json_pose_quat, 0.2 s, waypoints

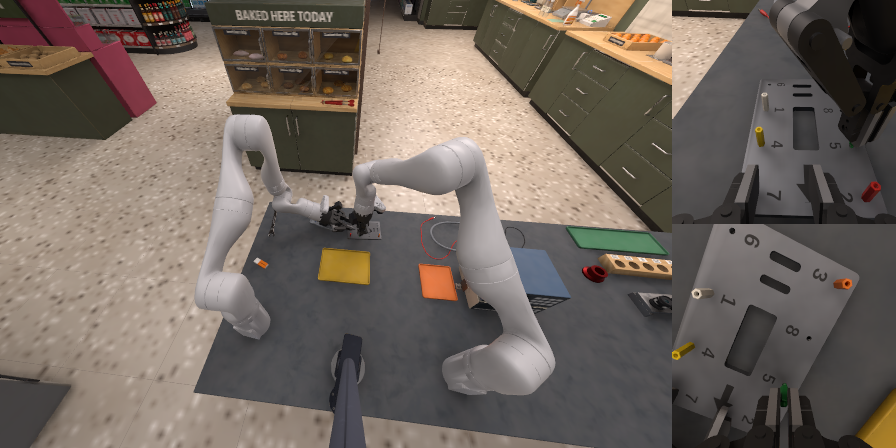R 497 42 48, 0 0 -100, -80 -60 0, 5. L 541 104 27, 20 -84 -51, -97 -23 0, 34. Camera -87 17 820, 61 14 -78, 22 -98 0
{"right": {"position": [0.497, 0.042, 0.048], "rotation": [0.001, -0.894, 0.448, 0.001], "gripper": 0.005}, "left": {"position": [0.541, 0.104, 0.027], "rotation": [0.307, 0.679, -0.540, 0.390], "gripper": 0.034}}

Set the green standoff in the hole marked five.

{"right": {"position": [0.497, 0.042, 0.045], "rotation": [0.001, -0.867, 0.498, 0.001], "gripper": 0.020}, "left": {"position": [0.538, 0.105, 0.015], "rotation": [0.301, 0.685, -0.542, 0.382]}}
